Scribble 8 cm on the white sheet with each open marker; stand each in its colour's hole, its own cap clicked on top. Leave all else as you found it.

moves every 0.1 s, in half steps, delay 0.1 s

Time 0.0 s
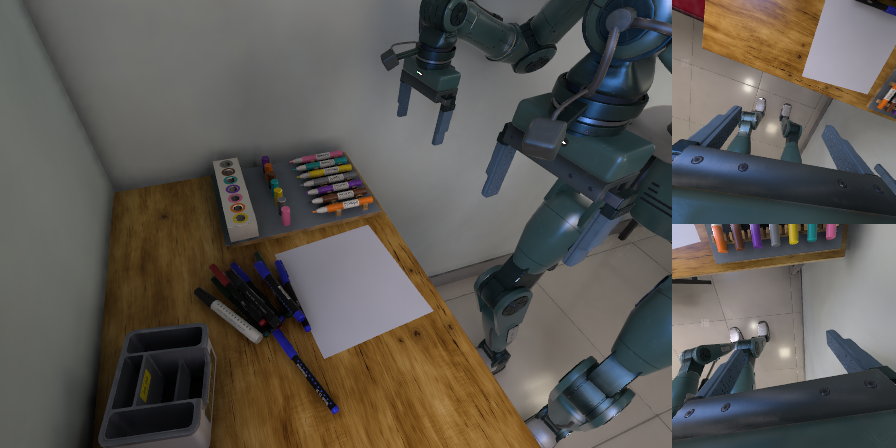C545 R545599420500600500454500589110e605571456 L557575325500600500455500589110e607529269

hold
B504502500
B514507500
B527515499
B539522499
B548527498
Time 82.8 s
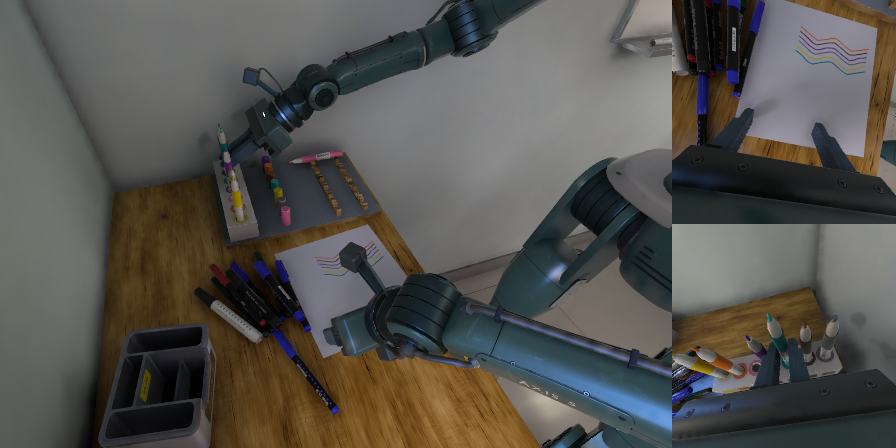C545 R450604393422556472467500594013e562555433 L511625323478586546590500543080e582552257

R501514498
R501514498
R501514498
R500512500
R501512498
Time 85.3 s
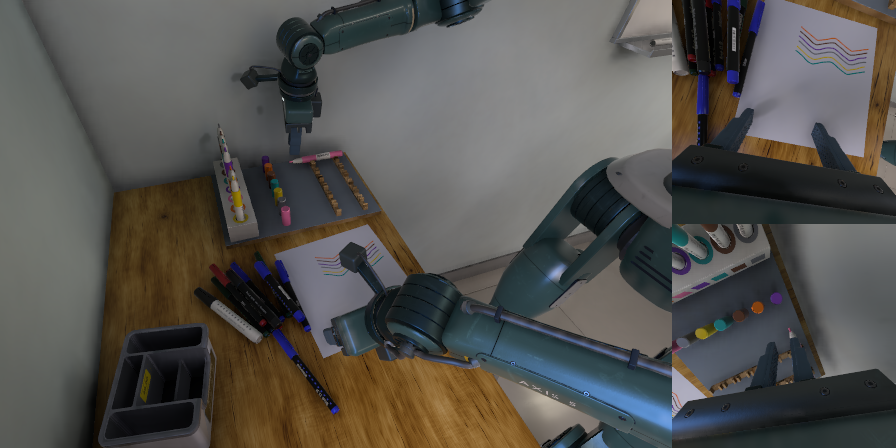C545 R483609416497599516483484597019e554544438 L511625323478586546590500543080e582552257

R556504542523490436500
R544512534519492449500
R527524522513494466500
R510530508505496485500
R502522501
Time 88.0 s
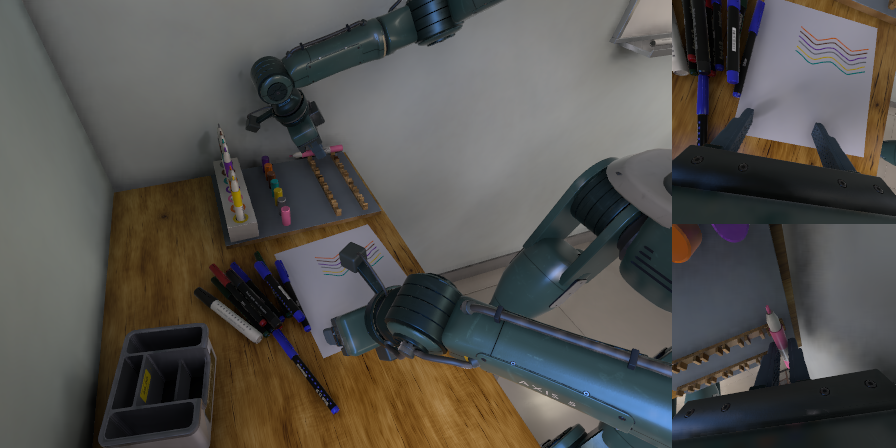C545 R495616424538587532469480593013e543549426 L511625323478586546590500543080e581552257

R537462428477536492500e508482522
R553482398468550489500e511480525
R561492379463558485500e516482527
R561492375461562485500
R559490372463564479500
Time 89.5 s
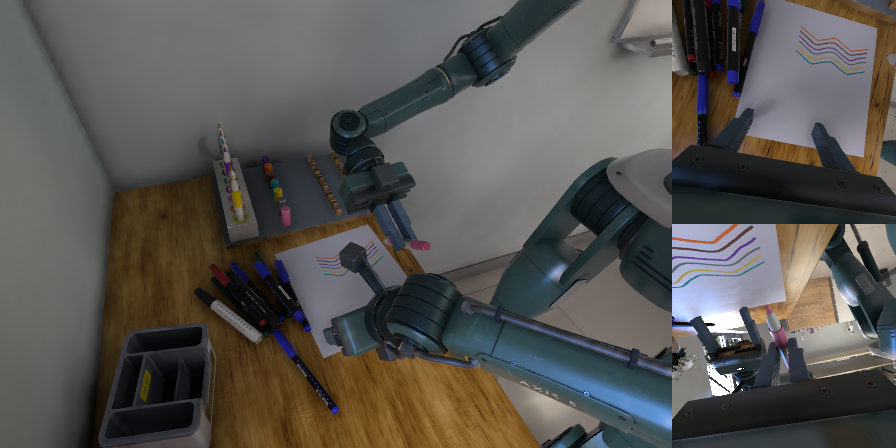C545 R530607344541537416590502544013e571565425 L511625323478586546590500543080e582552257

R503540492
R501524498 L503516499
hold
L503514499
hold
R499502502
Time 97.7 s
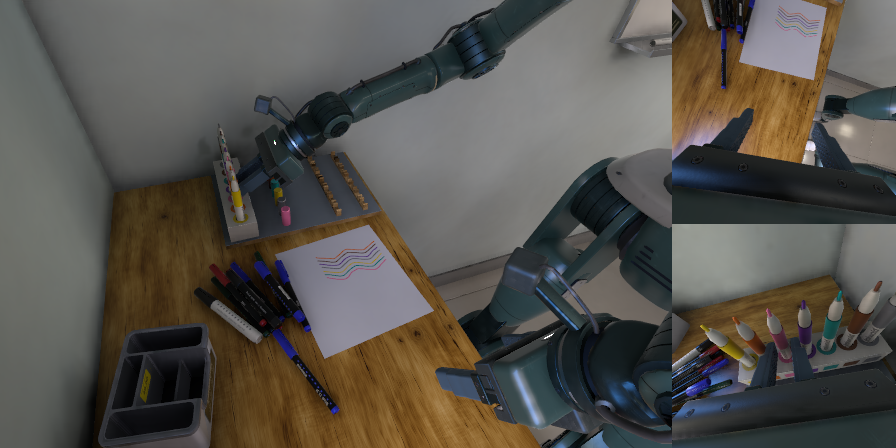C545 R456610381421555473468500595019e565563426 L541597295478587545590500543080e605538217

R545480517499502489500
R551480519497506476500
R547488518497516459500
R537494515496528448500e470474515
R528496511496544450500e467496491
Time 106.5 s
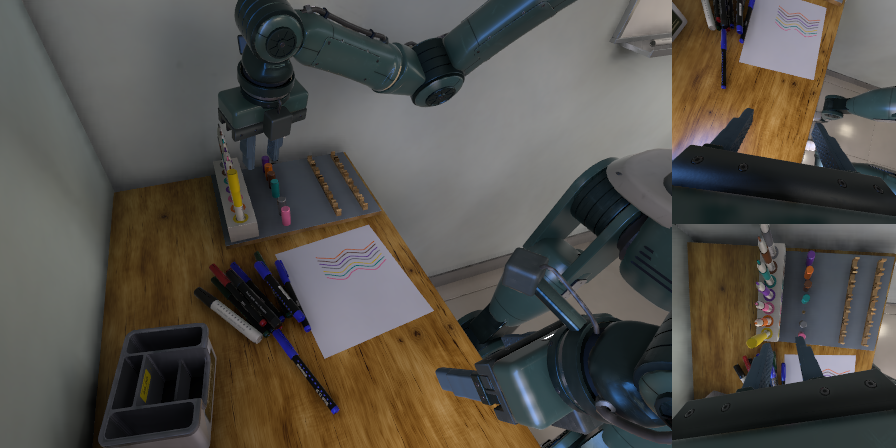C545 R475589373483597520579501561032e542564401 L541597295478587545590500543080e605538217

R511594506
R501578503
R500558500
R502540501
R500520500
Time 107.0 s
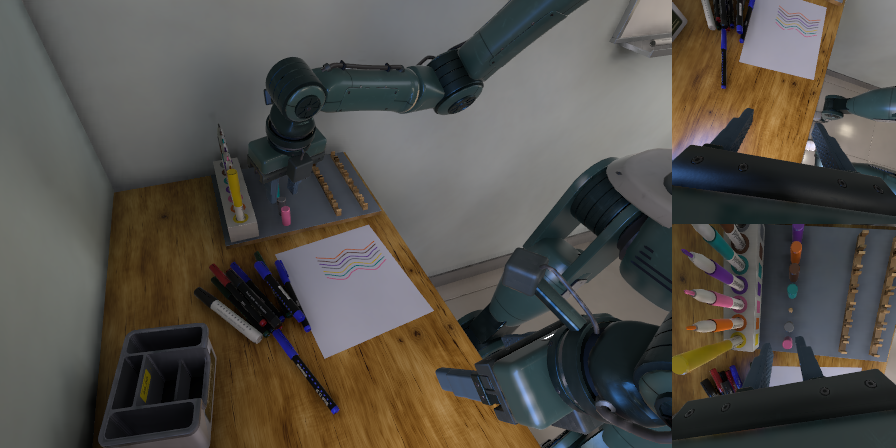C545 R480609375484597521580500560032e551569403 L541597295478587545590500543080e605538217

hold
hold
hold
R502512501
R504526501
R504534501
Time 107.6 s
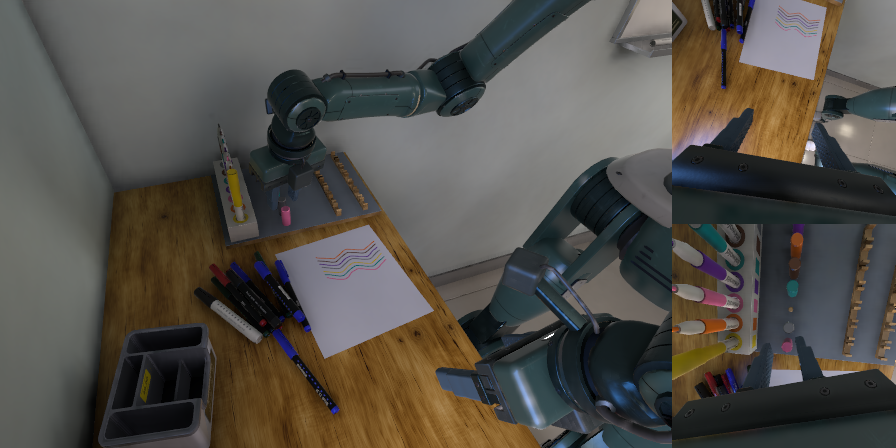C545 R480613375484597521580500560032e552570403 L541597295478587545590500543080e605538217

R502532501
R500528500
R500522500
R500514500
hold
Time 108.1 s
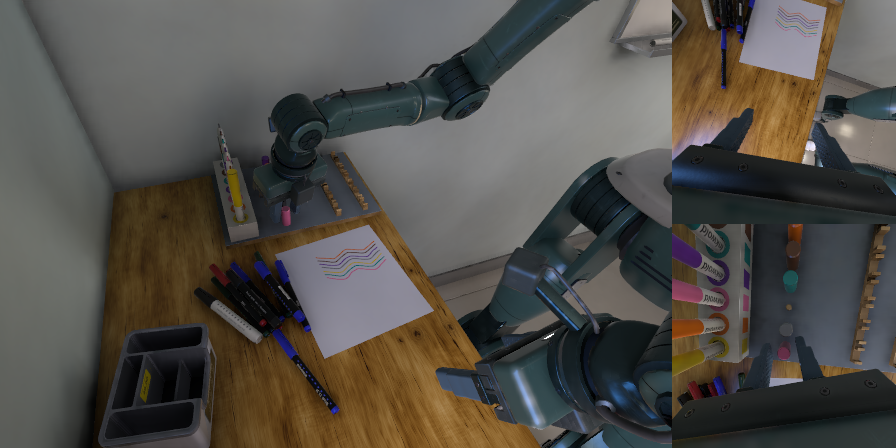C545 R480620376484597521580500560032e554571402 L541597295478587545590500543080e605538217

hold
hold
R500500500500500500468
hold
hold
hold
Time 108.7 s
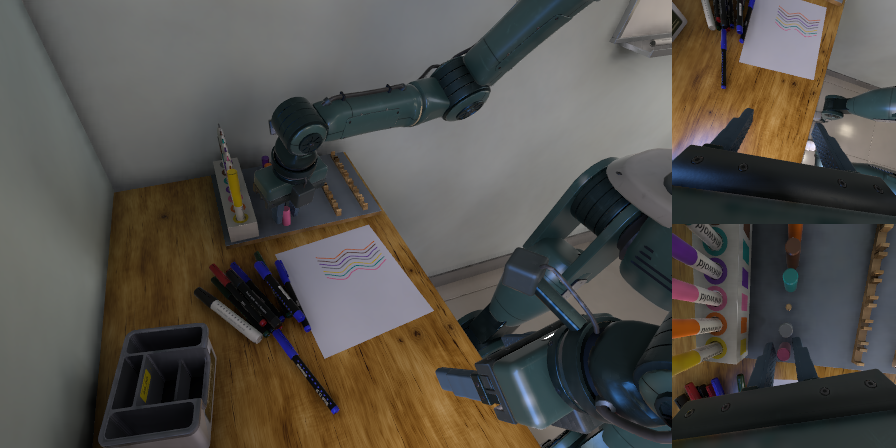C545 R480620375484597521580500560016e554571402 L541597295478587545590500543080e605538217

hold
R500498500
R500480500
R499458502
R497434503
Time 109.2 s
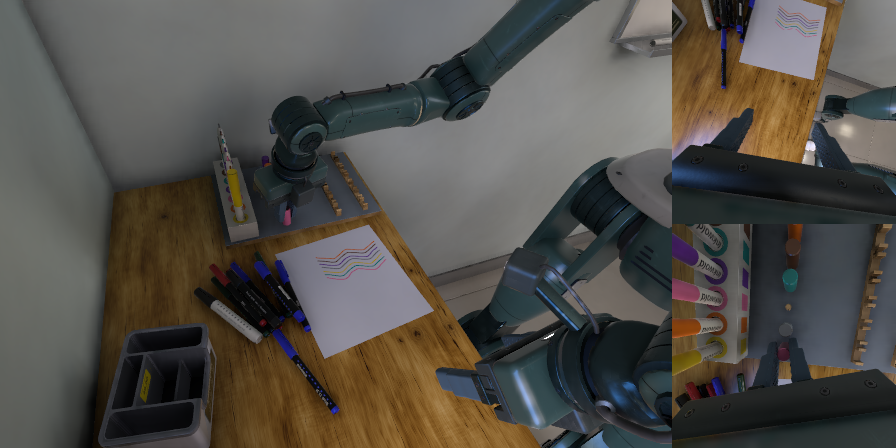C545 R480618375484597521580500560015e553570403 L541597295478587545590500543080e605538217

R492418510e476482515
R479404525e466472520
R465398541
R451404545
R440416535
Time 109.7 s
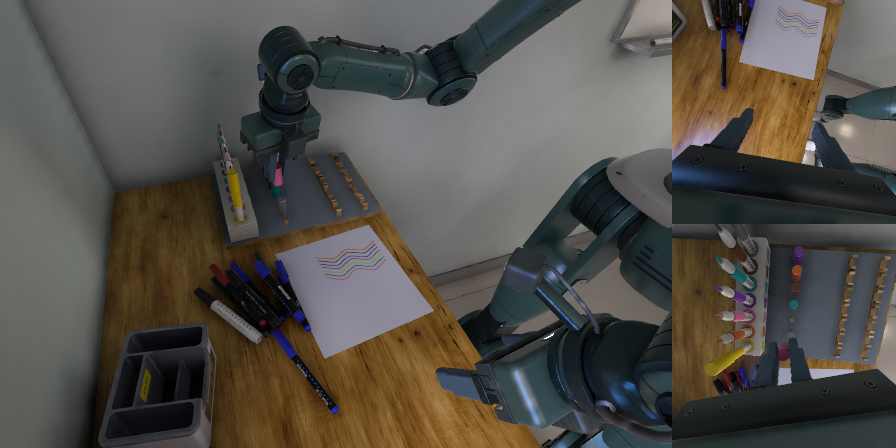C545 R475594382484597520580501561015e544563407 L541597295478587545590501543080e605538217

R430450513
R429484491503500499500
R442504483
R459506484
R478506491
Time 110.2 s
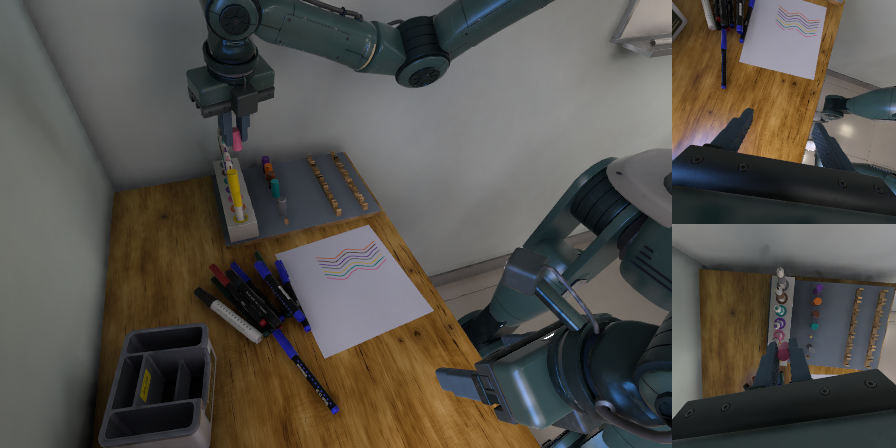C545 R459586383485597521580499560015e532555399 L541597295478587545590500543080e605538217

hold
hold
hold
R500506500
R498514499
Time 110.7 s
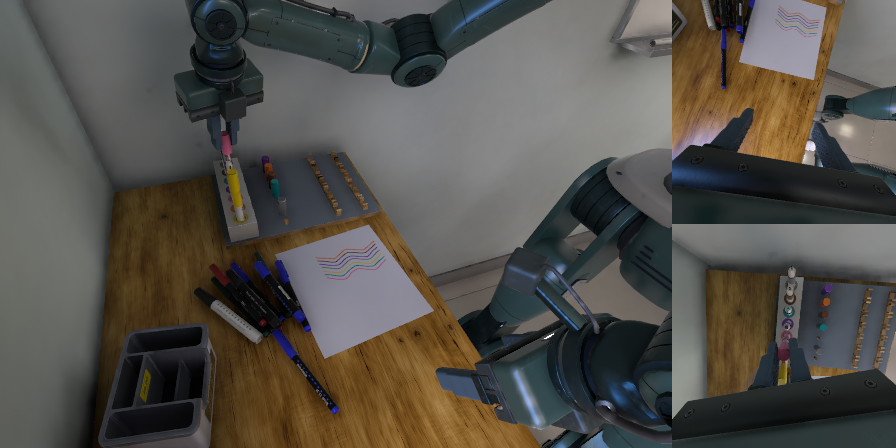C545 R457587382485597521580500560015e532555399 L541597295478587545590500543080e605538217

R499522497
R499524497
R500526500
R502528501
R500526500499500502500
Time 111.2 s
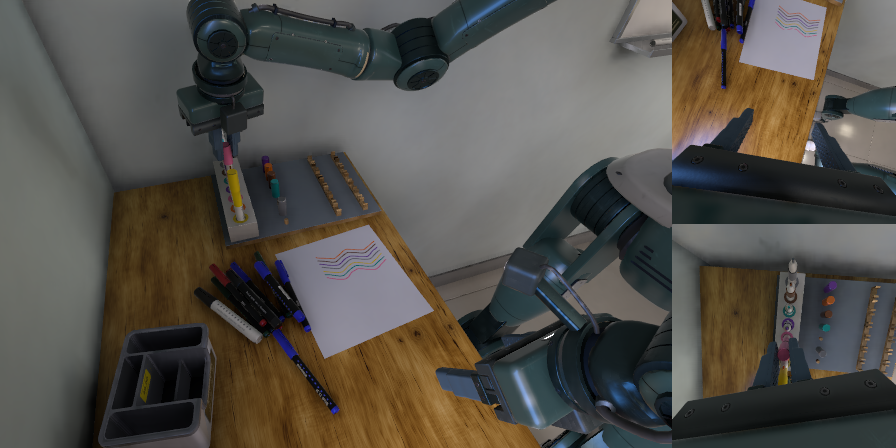C545 R457592382485597521580500560015e533556398 L541597295478587545590500543080e605538217

R500524500
R500520500
R503522499
R502522501
hold
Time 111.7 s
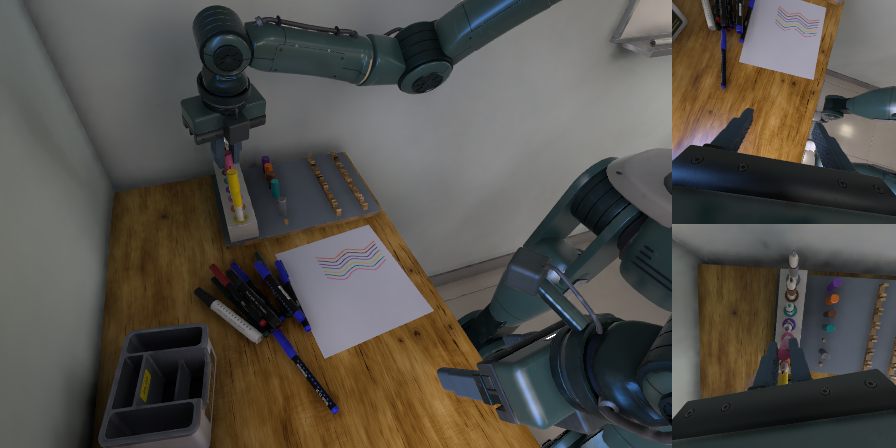C545 R457595381483596521580501560015e534557398 L541597295478587545590501543080e605538217

R501510503
R501500503
hold
R500500500
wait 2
R500500500500500500517
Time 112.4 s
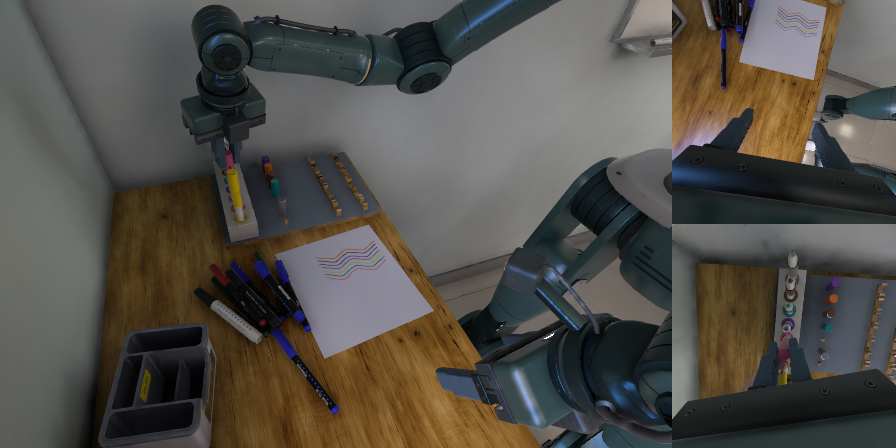C545 R457595382484597521580500560015e534557398 L541597295478587545590500543080e605538217

hold
hold
R500496500
R500480500
R503464503
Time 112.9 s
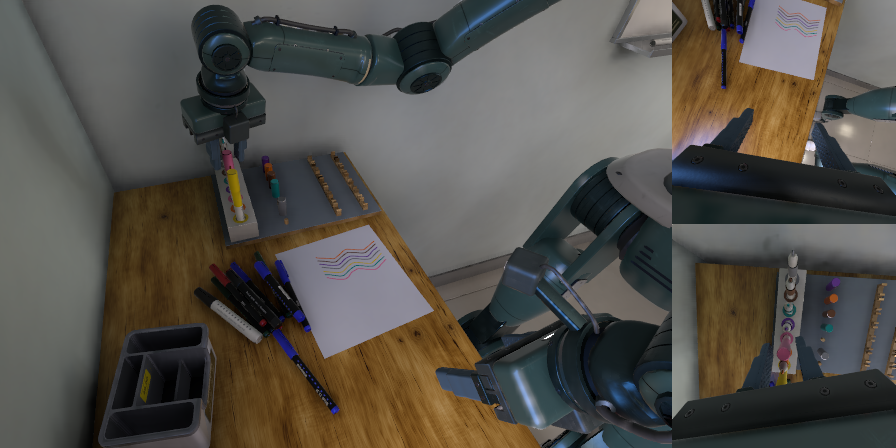C545 R457595381484597521580500560032e534557398 L541597295478587545590500543080e605538217

R520458509
R545466517e521508539
R574490531
R587520542
R561558546
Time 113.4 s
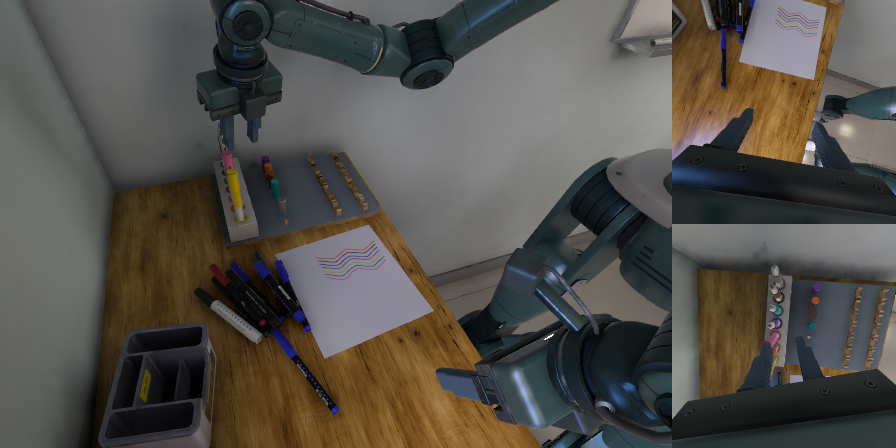C545 R466587385483596521580501561032e538559405 L541597295478587545590500543080e605538217

R523586544
R503592535
R500580525
R500556513
R501542504
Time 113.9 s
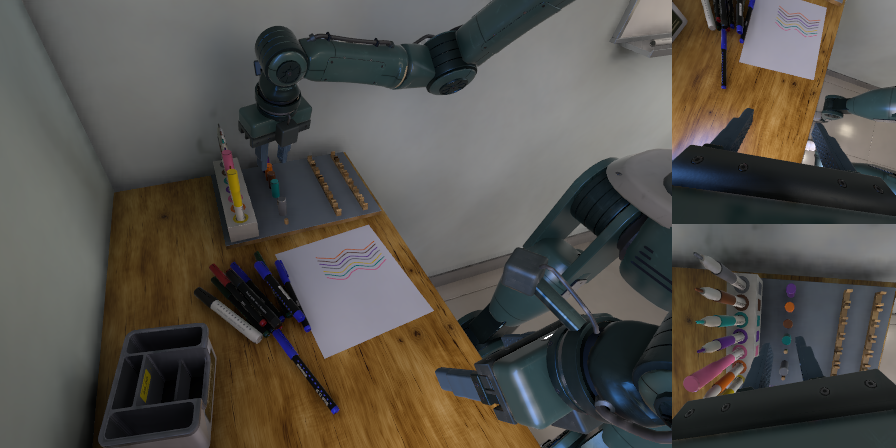C545 R473606395484596521580500560032e550564413 L541597295478587545590500543080e605538217

R500524500
hold
hold
hold
R498518499
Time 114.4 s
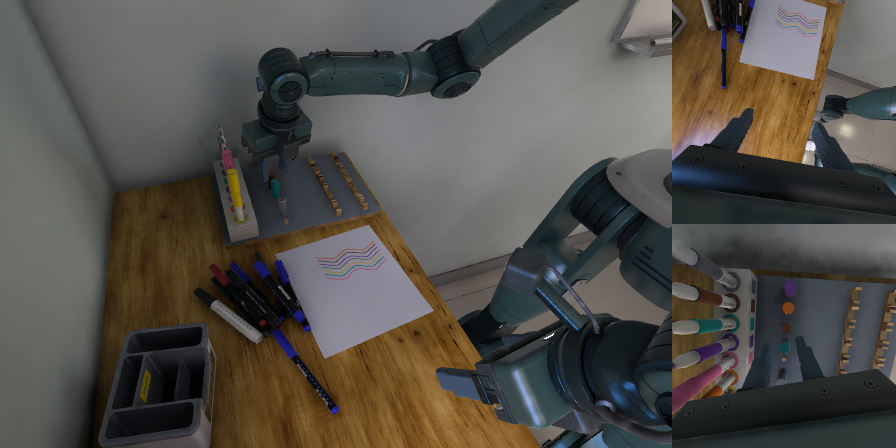C545 R473611395484596521580500560032e551566412 L541597295478587545590501543080e605538217

R499536497
R499542497
R501536498
R500522500
hold
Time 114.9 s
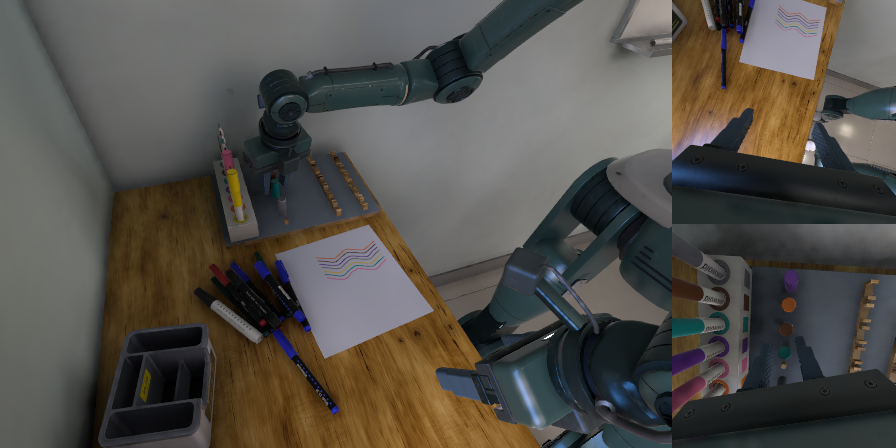C545 R473620395484596521580500560032e552567410 L541597295478587545590500543080e605538217

hold
R500498500
R500498500499500497468
R500500500500500500500
hold
hold
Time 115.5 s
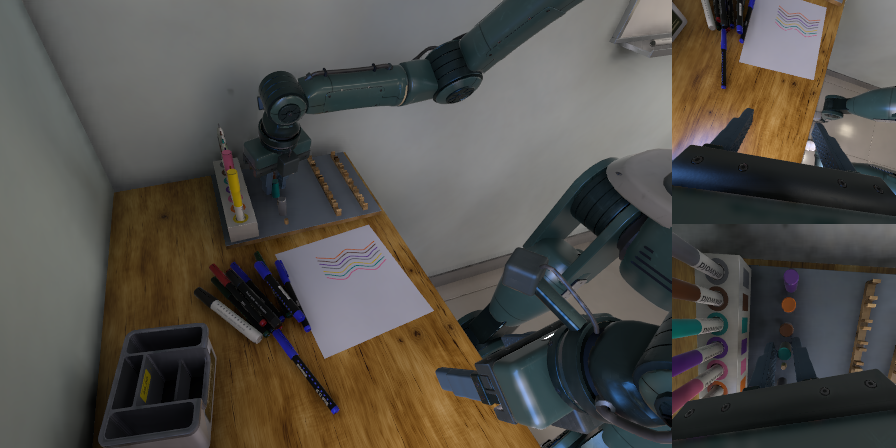C545 R473620395484596521580500560018e552567410 L541597295478587545590500543080e605538217

hold
hold
R500498500
R500482500
R500460500
R497438501
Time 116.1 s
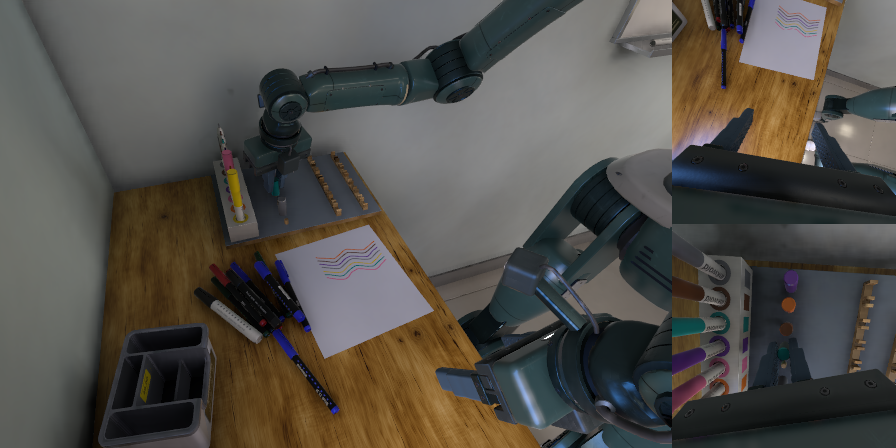C545 R473616395484596521580500560015e552566411 L541597295478587545590500543080e605538217

R494422504e482480515
R485404512501502498500e470470515
R473394516e458464511
R457396515
R447414508
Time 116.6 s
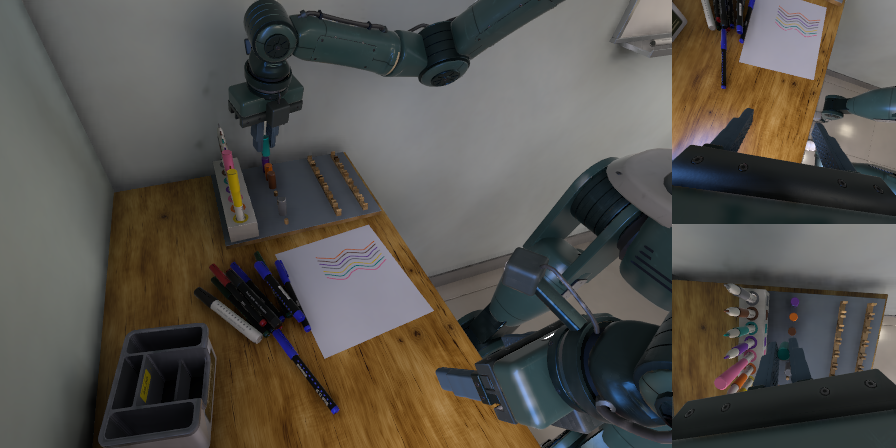C545 R469594397484596521580500560015e546561413 L541597295478587545590501543080e605538217

R436450496
R435486485
R445504482
R461506485501500503500
R479504493
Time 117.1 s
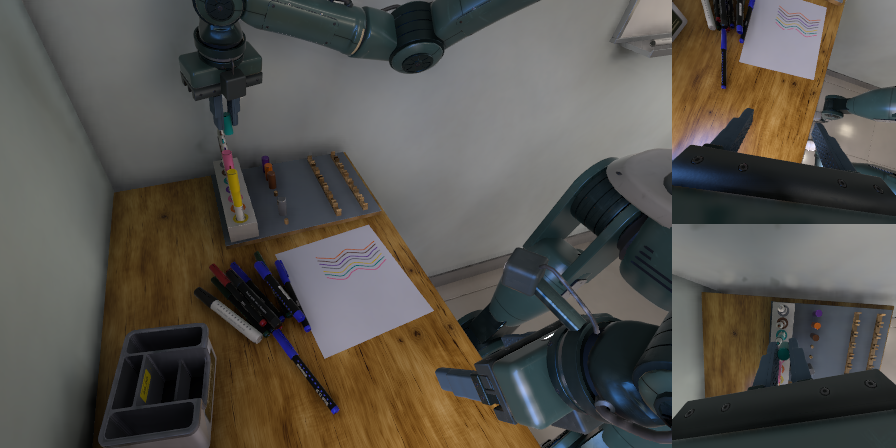C545 R454586395485597521580499560015e532552406 L541597295478587545590500543080e605538217

R492502497
hold
hold
R500508500
R501516498
R501522498
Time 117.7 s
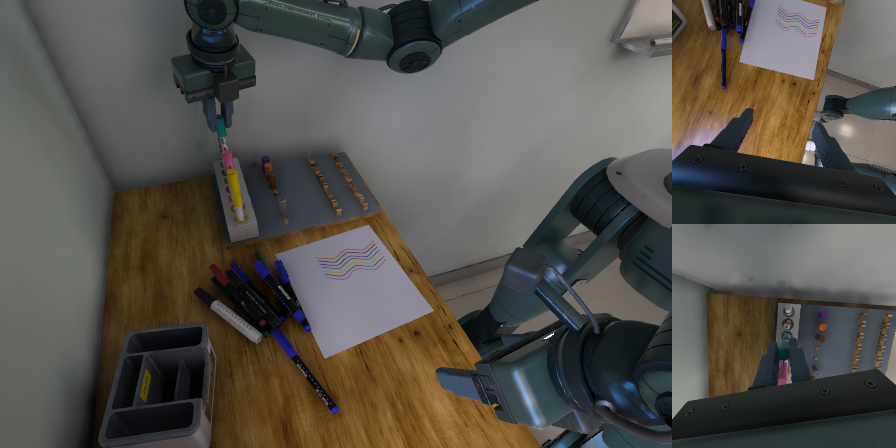C545 R452586395484596521580500560015e531552404 L541597295478587545590500543080e605538217

R500524500500498500500
R500526500
R500528500
R500526500
R500524500
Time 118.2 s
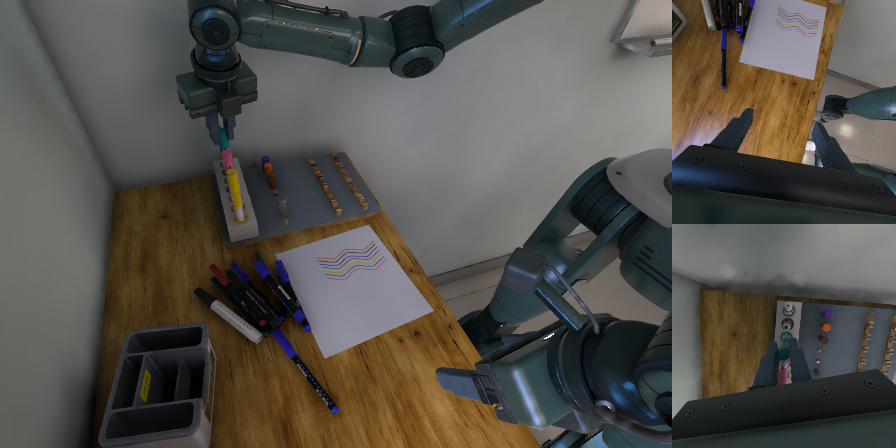C545 R452593395484596521580500560015e532553403 L541597295478587545590500543080e605538217

R500520500
R503522499
R502524501
R502522501
R502510501
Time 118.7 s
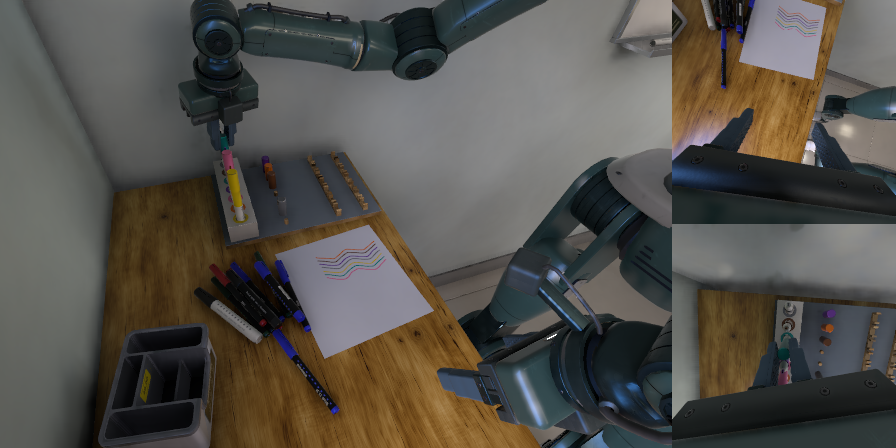C545 R452595394483596521580501560015e533554403 L541597295478587545590501543080e605538217

R502502501
R502500501
hold
hold
R500500500501500498517
hold
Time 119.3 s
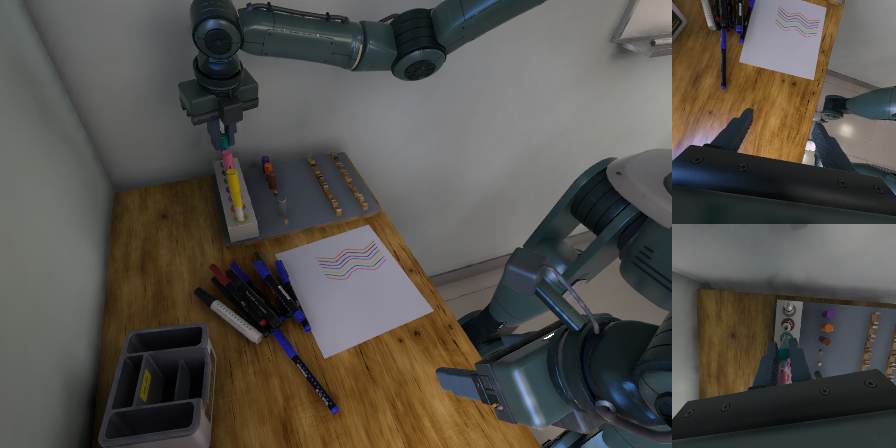C545 R452595394484596521580500560015e533554403 L541597295478587545590500543080e605538217

R500500500500500500500
R500496500
R500482500
R502464501
R519458506
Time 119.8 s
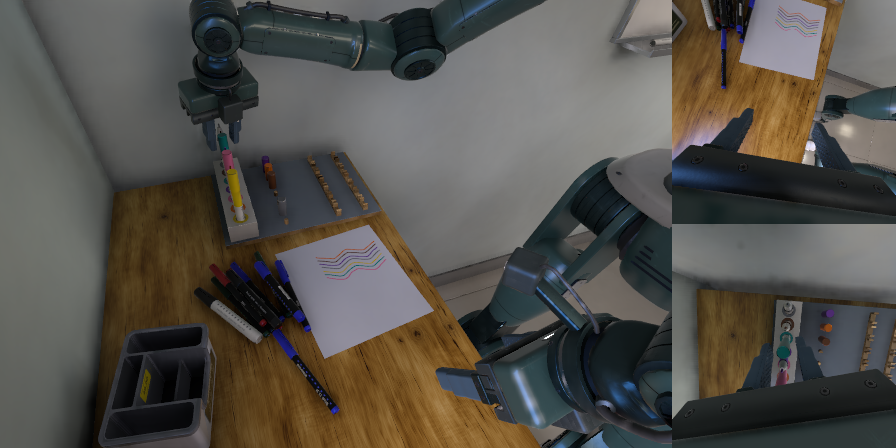C545 R452594394484596521580500560032e532554403 L541597295478587545590500543080e605538217

R543464516
R573488528
R588518534498502499500e570528563
R569558527499500497500
R537588516499500497500
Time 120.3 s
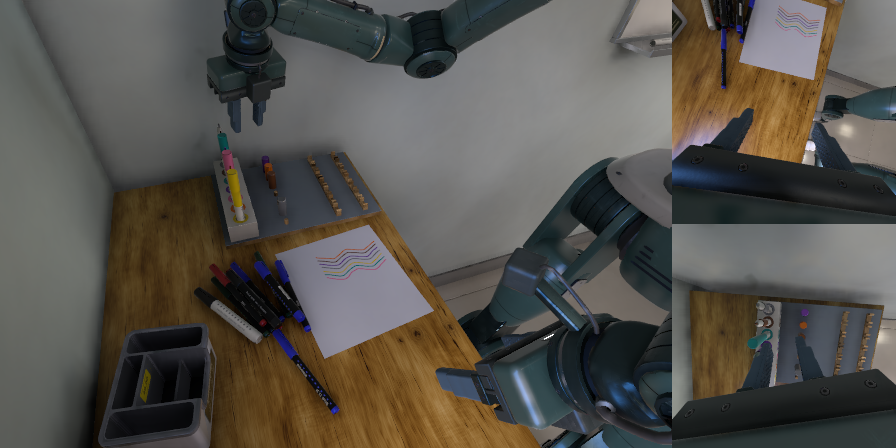C545 R468590400483596521580501560032e545559416 L541597295478587545590500543080e605538217

R515594507
R505578504
R502556501
R502540501
R500522500
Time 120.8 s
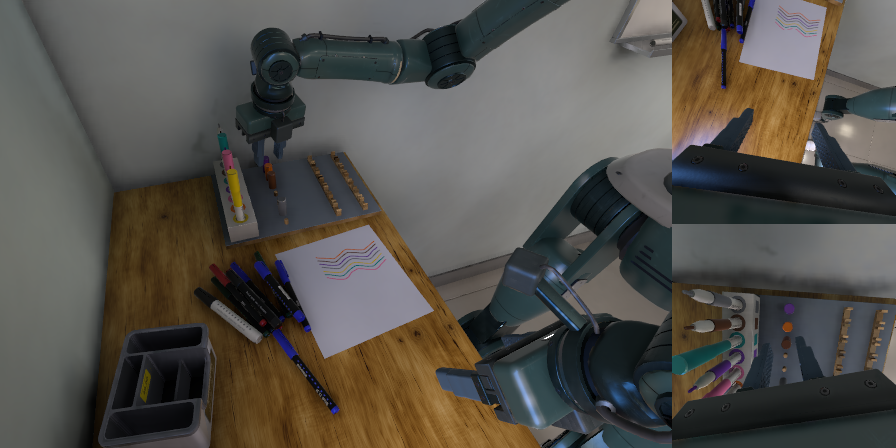C545 R470609402485597521580500560032e550563414 L541597295478587545590500543080e605538217

hold
R500500500
hold
R500502500
R500512500
R501524498
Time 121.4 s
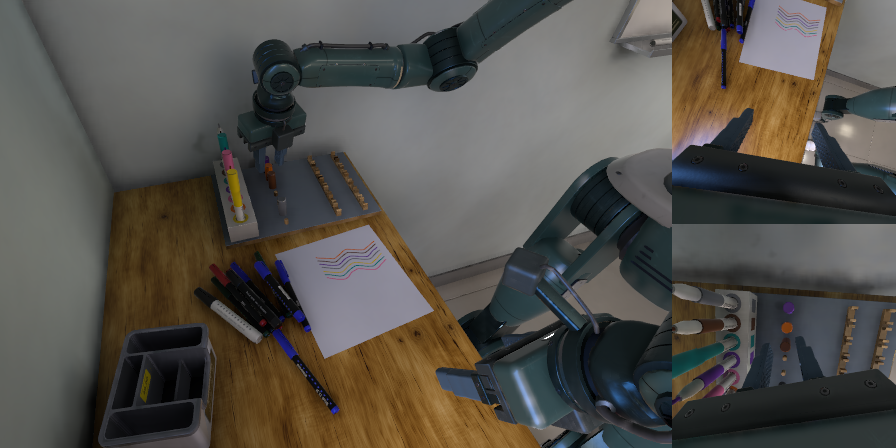C545 R470611402484597521580500560032e550564414 L541597295478587545590500543080e605538217

R501532498
R501532498500498500500
R500528500
R502522501
hold
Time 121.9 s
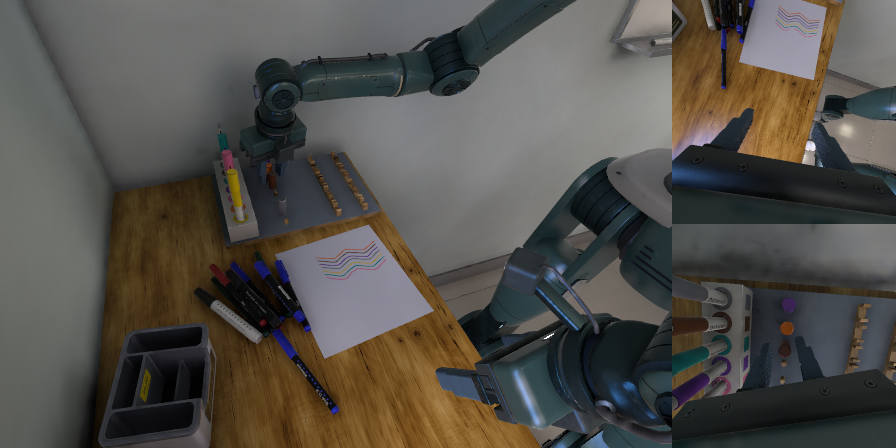C545 R470619401484597521580500560032e551565412 L541597295478587545590500543080e605538217

hold
hold
R500500500
R500500500500500500468
hold
hold
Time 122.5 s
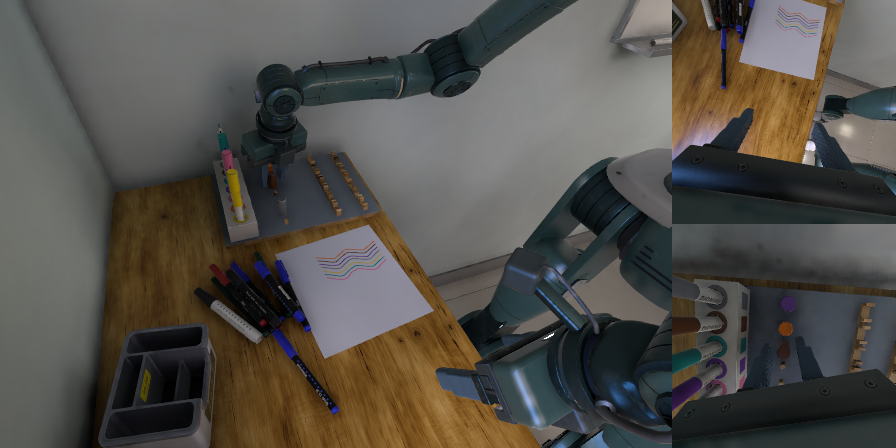C545 R471620401484597521580500561027e551565412 L541597295478587545590500543080e605538217

hold
hold
hold
R500496500
R500480500
R500462500
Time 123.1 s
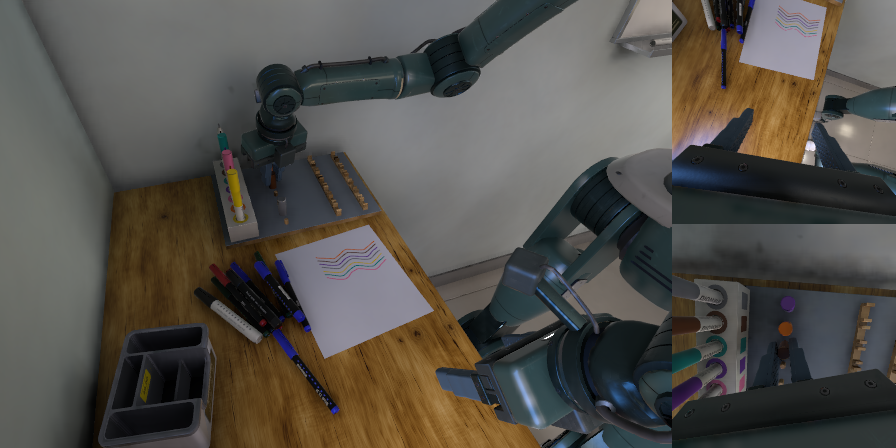C545 R471619401484597521580500561015e551565412 L541597295478587545590500543080e605538217

R497440501
R494422504
R484402511501502498500
R474394515
R460398514500502500500e448456504
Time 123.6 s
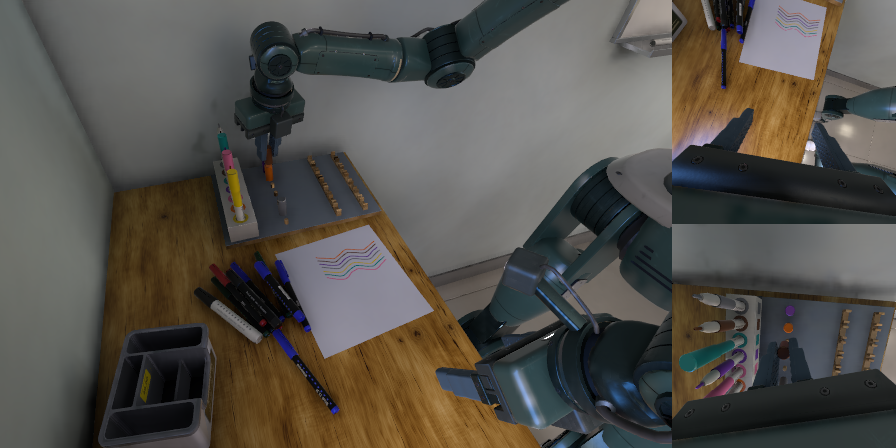C545 R469599403485597521580500560015e546560415 L541597295478587545590500543080e605538217

R447414508500502500500
R436450496
R434484484
R445504482
R460506487
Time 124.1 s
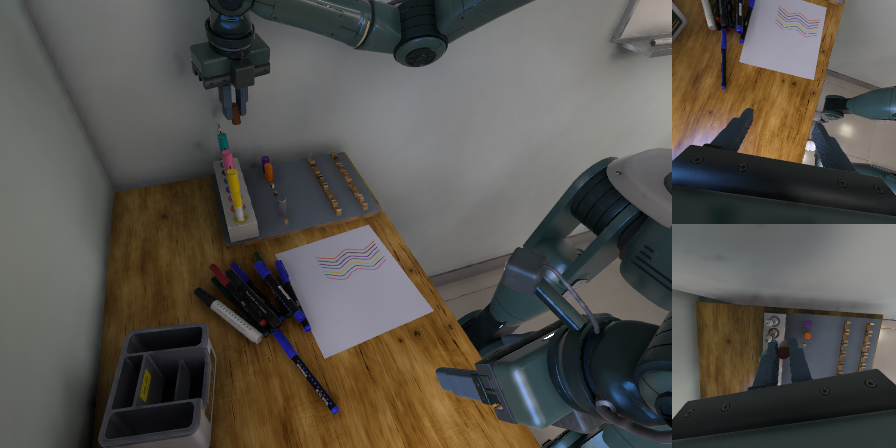C545 R454585402486597521581499559015e532550408 L541597295478587545590500543080e605538217

R479504493
R492502497
hold
hold
R499510497500498500500
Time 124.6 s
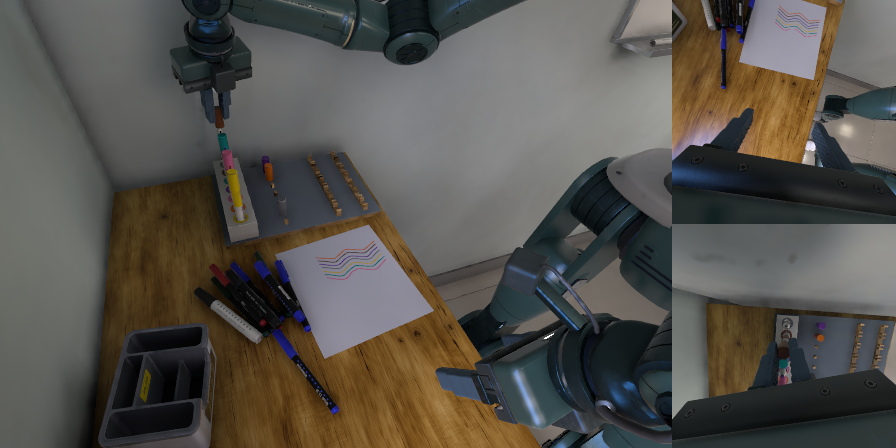C545 R450586401485597521580500559015e530549406 L541597295478587545590500543080e605538217

R499518497
R498524499
R500526500
R500526500
R502526501
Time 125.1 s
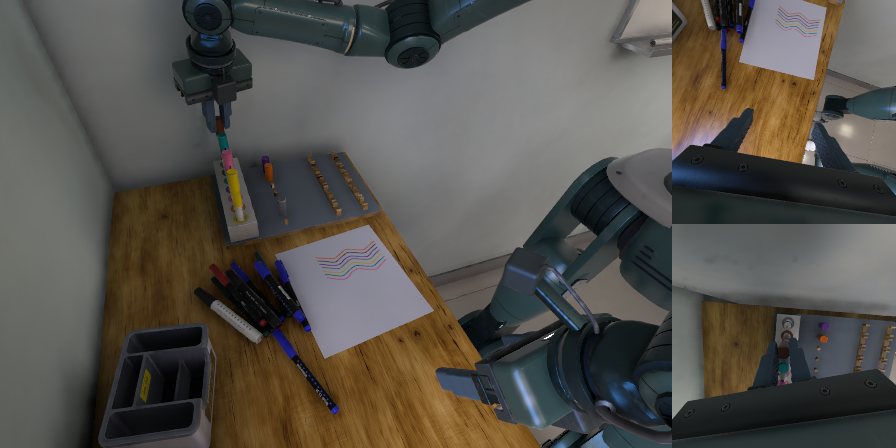C545 R450591401485597520580500560015e530550405 L541597295478587545590500543080e605538217

R502526501
R500524500
R500520500
R500524500
R502524501
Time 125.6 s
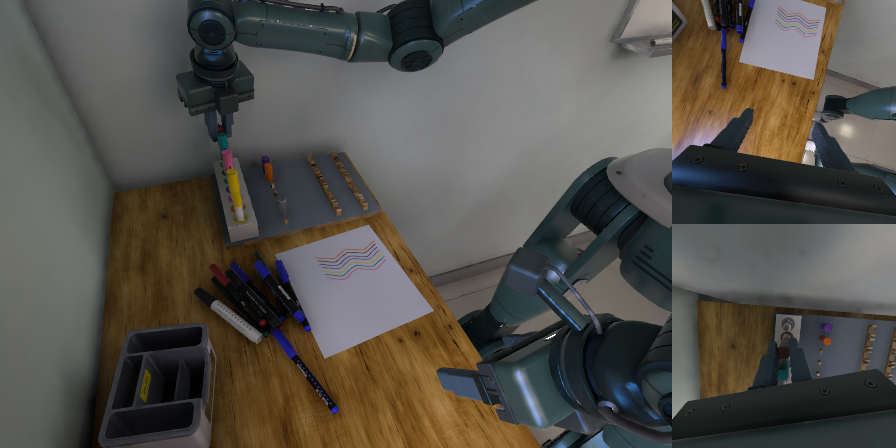C545 R450595401484596521580501560015e531551405 L541597295478587545590501543080e605538217

hold
R503512499
R502502501
hold
R500500500
hold
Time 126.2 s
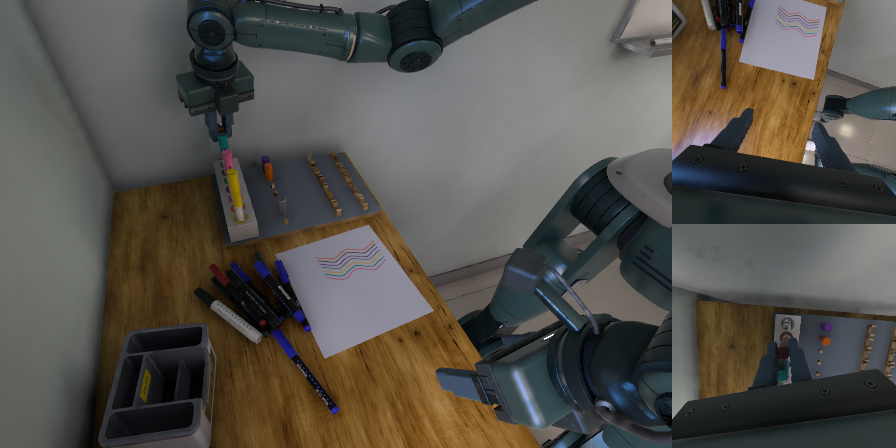C545 R450595401485597521580500560015e531552405 L541597295478587545590500543080e605538217

hold
R500500500500500500517
hold
hold
R500498500
R500482500
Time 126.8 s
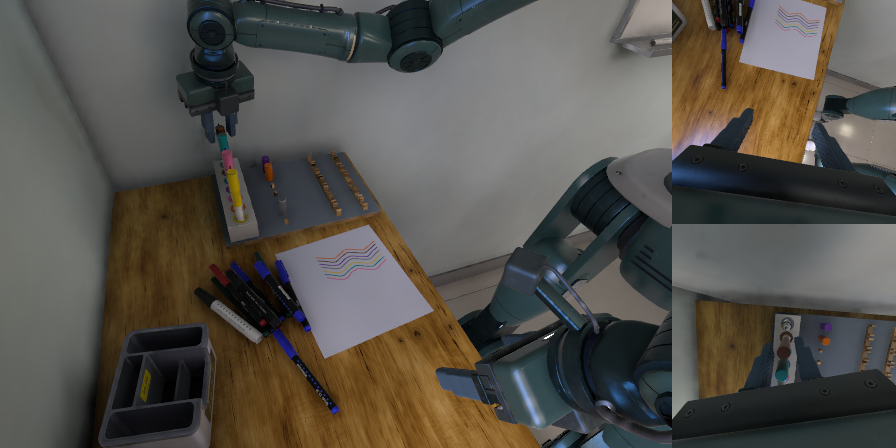C545 R450595401485597521580500560032e531552405 L541597295478587545590500543080e605538217

R502464501
R521456507
R543464516
R573490528
R590520534
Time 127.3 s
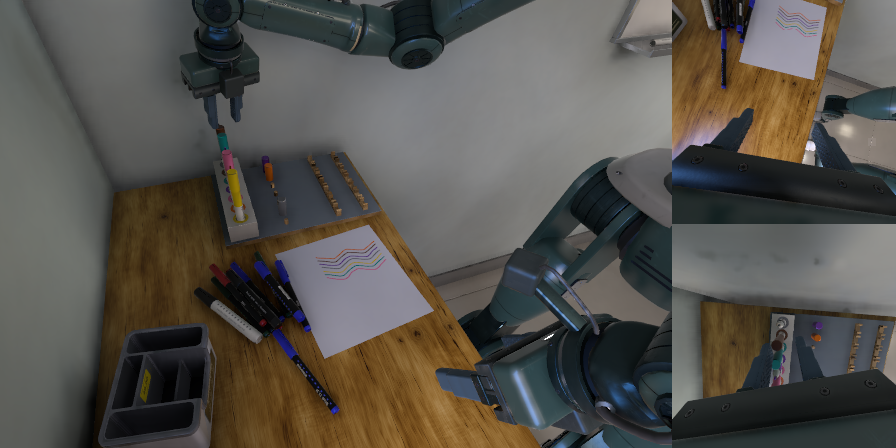C545 R456586403484597521580500560032e537553412 L541597295478587545590500543080e605538217

R571560528
R536588518
R514594509e528520503
R505580504
R502558501
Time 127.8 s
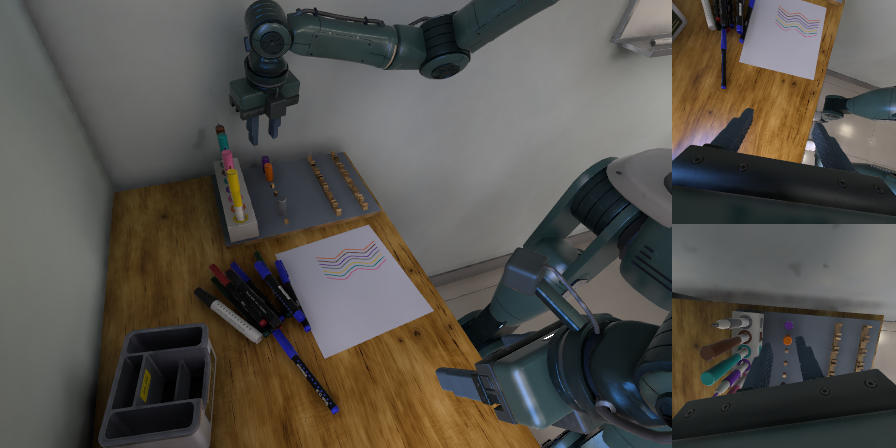C545 R468602408485597521580500560032e548560417 L541597295478587545590500543080e605538217

R502540501
R500520500
hold
hold
R500500500
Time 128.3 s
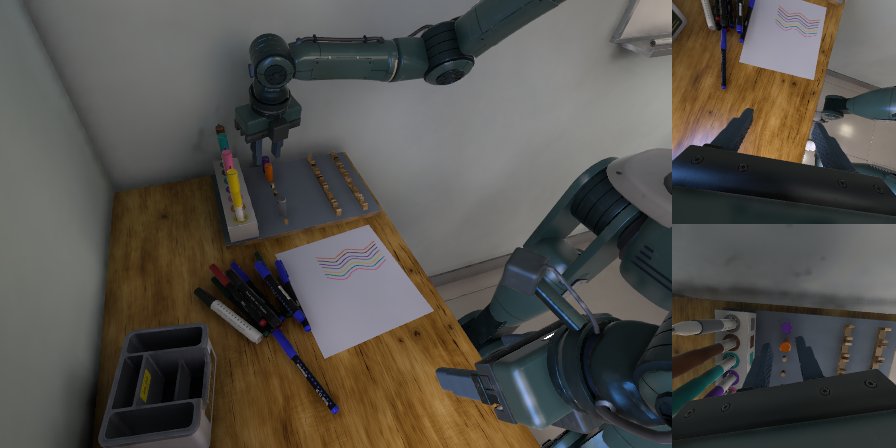C545 R468611408485597521580500560032e549561416 L541597295478587545590500543080e605538217

R500502500
R500514500
R501526498
R501530498
R500528500
R500526500
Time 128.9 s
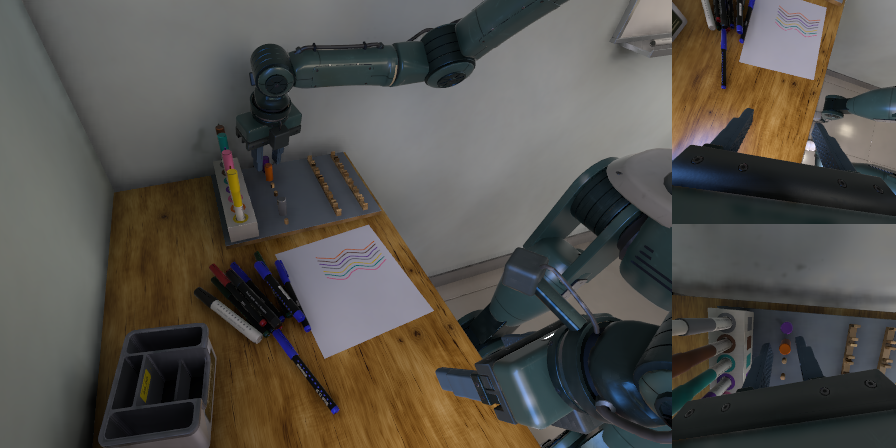C545 R468616408485597521580500560032e549563414 L541597295478587545590500543080e605538217

R500522500
R501514498
hold
hold
R500500500500498500500
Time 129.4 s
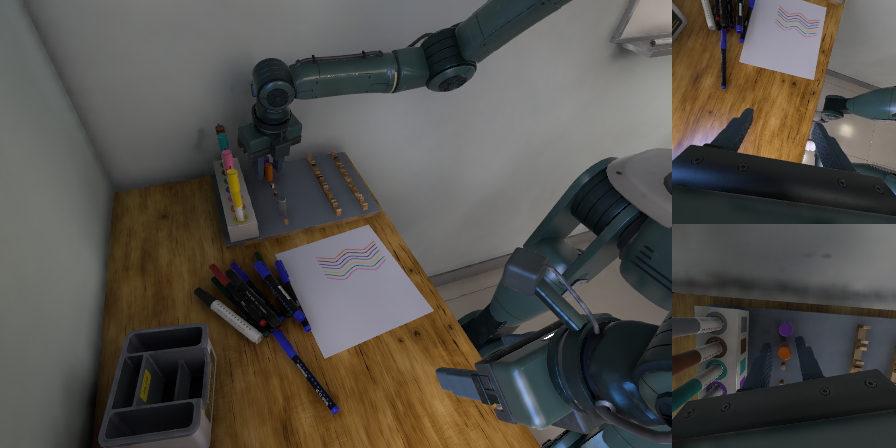C545 R468620408485597521580500560032e550563413 L541597295478587545590500543080e605538217

hold
hold
R500500500500500500468
hold
hold
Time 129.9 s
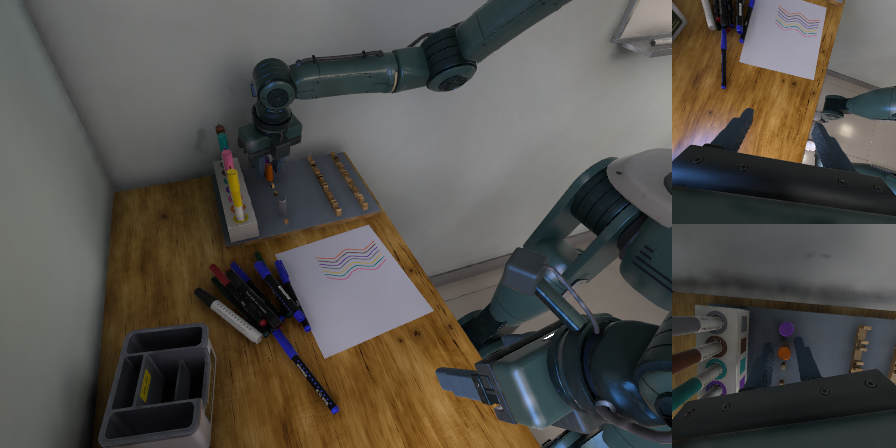C545 R468620408485597521580500561020e550563414 L541597295478587545590500543080e605538217

hold
hold
R500496500
R500482500
R500462500
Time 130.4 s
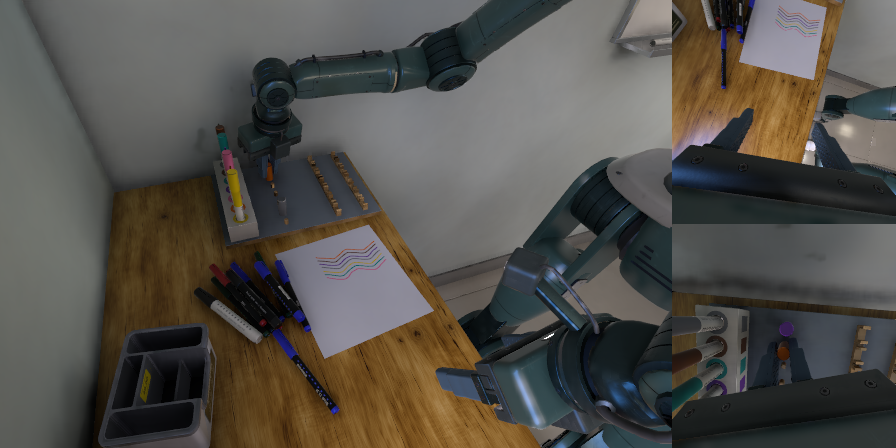C545 R468619408485597521580500561015e550563414 L541597295478587545590500543080e605538217

R501440496
R502426488
R505420460500502500500
R511418430
R516420408
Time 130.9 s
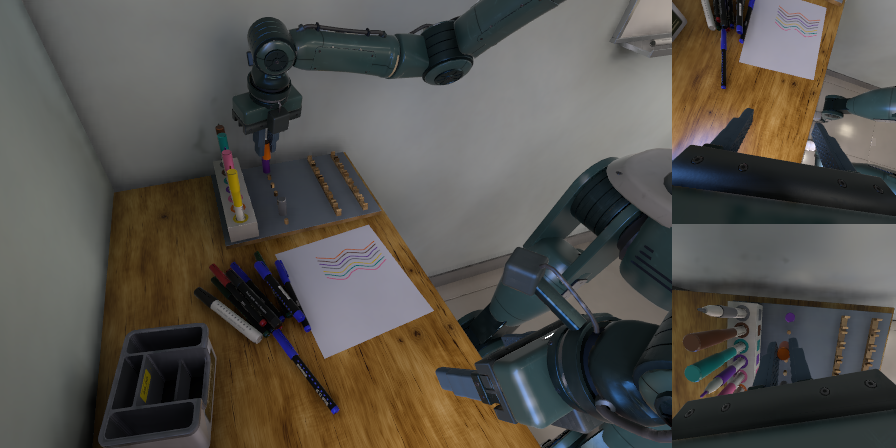C545 R469600400484597521580500560015e547561414 L541597295478587545590500543080e605538217

R515422404500502500500e466498461
R502434406e459492453
R482446414
R460472436
R446494461
